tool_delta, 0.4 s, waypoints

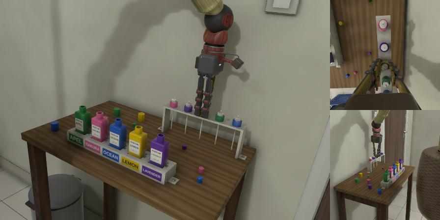R 155 310 801, 0 100 0, 52 0 85, 26. Base. Camera 433, 3 38 93, 100 -9 0

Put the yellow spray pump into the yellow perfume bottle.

R500500496500500500489 B500500500
